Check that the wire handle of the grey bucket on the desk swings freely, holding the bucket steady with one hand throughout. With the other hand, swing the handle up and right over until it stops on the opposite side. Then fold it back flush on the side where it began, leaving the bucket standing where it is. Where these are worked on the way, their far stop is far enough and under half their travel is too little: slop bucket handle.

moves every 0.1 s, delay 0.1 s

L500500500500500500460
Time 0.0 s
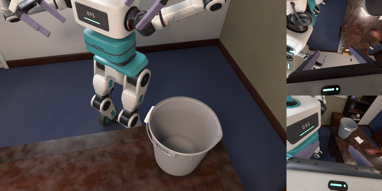C548 R408633468577560476478489403128e330647529 L489605442438578493531517406128e572606481

L505503497501498499460
L513508492503495498460
L520512487505491498500
L524516483506489497460
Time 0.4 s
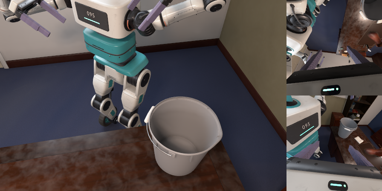C548 R408633468577560476478489403128e330647529 L493608440440579492537519409097e573607481

L528519481506488495464
L532520479507486495500
L534521478508485495500e501501509
L535522477508484494500e499497509
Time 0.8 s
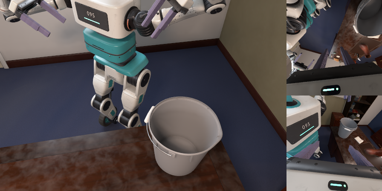C548 R408633468577560476478489403128e330647529 L506616431446583490555526420052e574610483

L535523477508484494500e499497506
L535522477508485494500
L535522477507485494500
L535522478507484494500
